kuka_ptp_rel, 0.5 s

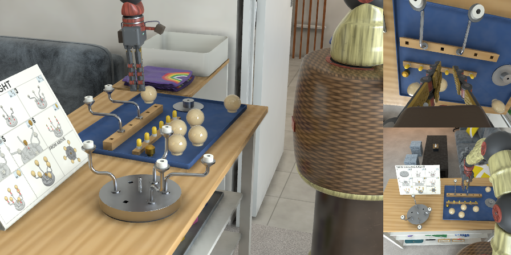R joints 16 36 27 74 0 45 -8, 654 -176 1025, -6 1 -100, -13 -99 0, 26. Torso joints 411. Base. Camera 436 1673 1602, 3 -93 -36, -100 -3 0

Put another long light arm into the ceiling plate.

PTP_REL {A1 3.27, A2 5.75, A3 -0.93, A4 -5.09, A5 0.61, A6 0.42, A7 6.92}
